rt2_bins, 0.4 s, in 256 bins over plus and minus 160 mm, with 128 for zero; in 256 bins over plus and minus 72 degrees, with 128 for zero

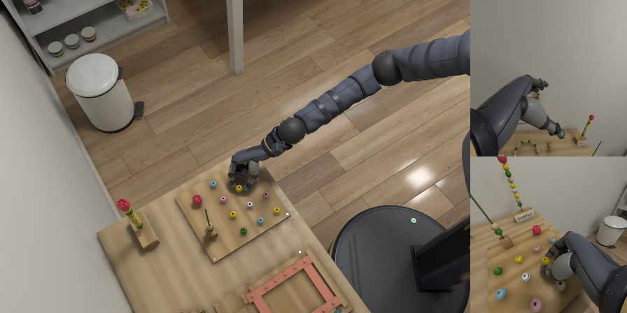R 622 -109 26, 20 65 -73, 96 -29 0, 7, tips 15 31 125, 15 62 126, 6 43 72, -10 40 63, -21 39 57. L 479 311 410, 75 -54 -38, -66 -62 -42, 96, tips 15 12 123, 21 -106 124, 4 -106 125, -13 -107 122, -28 -104 102. Base. Camera 595 351 1154, 3 -44 -90, -100 -2 -3

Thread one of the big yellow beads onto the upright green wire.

0 137 151 188 128 128 128 255 128 128 128 128 128 128 128 128 126 128 129 127 128 129 127 128 128 128 128 128 128 0 128 128 128 128 128 128 128 128 128 128 128 128 128 128 128 128 128 128
